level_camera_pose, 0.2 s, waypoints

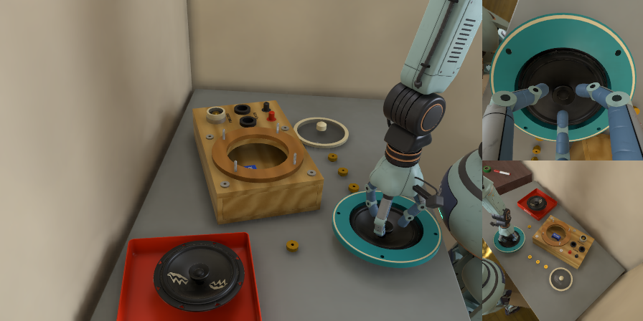R 290 618 675, 0 100 0, -100 0 5, 46, tips 0 -32 147, 26 15 146, -27 15 146. Base. Camera 688, 0 58 82, 100 -1 0
R573654419500600500400500505046t500500500i500500500m500500500 B500500500

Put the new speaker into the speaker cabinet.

R573658419500600500400500505048i501501500m499500501
